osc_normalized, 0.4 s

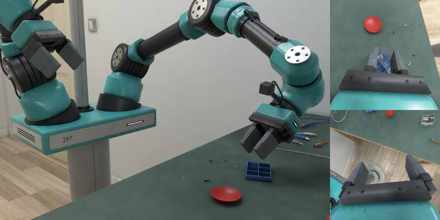R 435 -296 254, 55 41 -73, 55 -83 -5, 94. L 741 -13 73, -22 -71 -67, -96 29 1, 32. Camera 1066 -611 311, -69 68 -23, 70 71 0

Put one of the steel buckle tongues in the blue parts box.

[0.000, 0.000, 0.000, 0.000, 0.000, 0.000, -1.00, 0.028, 0.091, 0.188, -0.116, 0.039, 0.003, -0.48]
